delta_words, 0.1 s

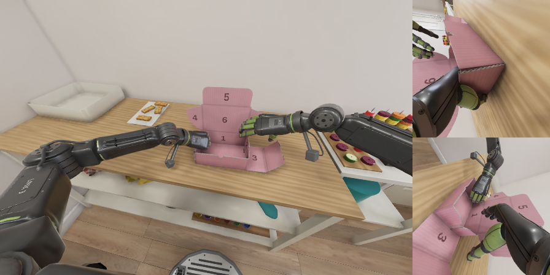R 195 367 397, -6 86 51, -98 -14 13, 96, tips 15 -12 123, 21 106 124, 4 106 125, -13 105 122, -28 101 104. L -28 473 458, 1 72 69, -98 -12 13, 6, tips 15 -36 123, 20 -58 125, 4 -58 125, -13 -55 122, -28 -57 109. Base. Head 8 43. Camera 495, 0 68 73, 100 0 0

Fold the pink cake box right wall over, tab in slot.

R right 13 near 1 tipnear 3 ccw 1 tipleft 3 close 19t500514501i500484501m500487500r500487500l501494503 L left 5 down 14 tipaway 2 close 6t502493498i500503499m500501499r500502499l500500500 E500500
